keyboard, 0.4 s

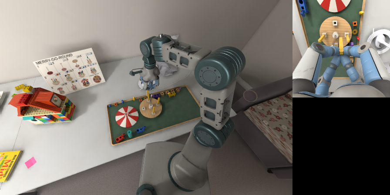R 19 534 459, 1 100 0, 45 0 89, 7, tips 0 -17 156, 17 0 156, 0 9 155, -11 0 155. Base. Head 8 55. Camera 1526, 0 82 57, 100 0 0

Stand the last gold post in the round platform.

> a23 f72 s34 x7
